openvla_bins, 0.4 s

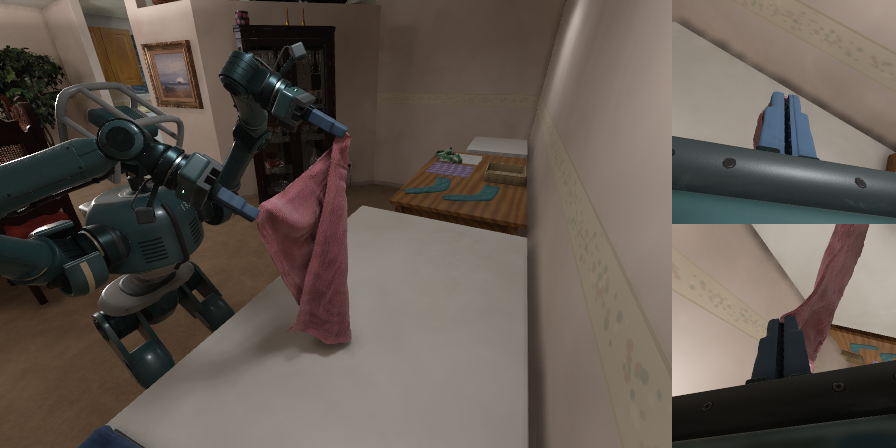R -150 -19 527, 80 50 34, -49 22 84, 3. L 8 -180 581, 88 46 12, -11 45 -89, 3. Base. Camera 1422, -2 -89 -46

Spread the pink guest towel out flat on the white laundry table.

145 124 97 107 120 129 14 135 130 134 129 124 128 0 128 128 128
